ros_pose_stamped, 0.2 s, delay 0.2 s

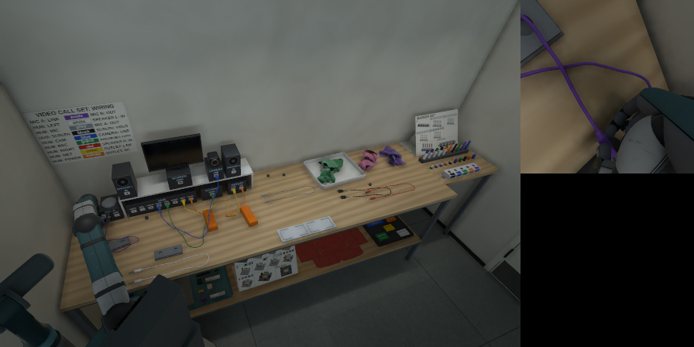R 627 -375 35, -12 -63 -77, 59 58 -56, 1, tips 17 34 106, 19 56 108, 7 45 62. Base. Camera -524 179 1282, 31 -69 -66, -90 -43 3
pose: {position: {x: 0.6267, y: -0.3747, z: 0.0355}, orientation: {x: 0.313, y: 0.887, z: -0.336, w: 0.052}}
gripper: {position: 0.0014}
thumb: {thumb_x: 0.0174, thumb_y: 0.0340, thumb_z: 0.1064}
index: {index_x: 0.0190, index_y: 0.0561, index_z: 0.1082}
middle: {middle_x: 0.0065, middle_y: 0.0447, middle_z: 0.0622}
base: {forward: 0.0000, left: 0.0000, turn_left: 0.000}

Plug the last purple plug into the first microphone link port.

pose: {position: {x: 0.6296, y: -0.3789, z: 0.0352}, orientation: {x: 0.312, y: 0.887, z: -0.337, w: 0.053}}
gripper: {position: 0.0000}
thumb: {thumb_x: 0.0176, thumb_y: 0.0385, thumb_z: 0.1040}
index: {index_x: 0.0197, index_y: 0.0506, index_z: 0.1055}
middle: {middle_x: 0.0065, middle_y: 0.0448, middle_z: 0.0626}
